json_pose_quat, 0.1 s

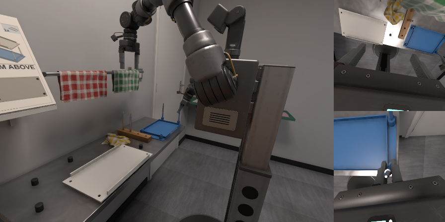R 407 -467 119, 41 7 -91, 17 -99 0, 11. L 526 44 460, 0 0 -100, 0 -100 0, 110. Base. Camera 10 768 487, 36 -89 -28, -92 -39 7
{"right": {"position": [0.407, -0.467, 0.119], "rotation": [0.019, -0.973, -0.082, -0.213], "gripper": 0.011}, "left": {"position": [0.526, 0.044, 0.460], "rotation": [0.000, -1.000, 0.000, 0.000], "gripper": 0.110}, "base": [0.000, 0.000, 0.000]}

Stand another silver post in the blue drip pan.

{"right": {"position": [0.406, -0.467, 0.114], "gripper": 0.000}}
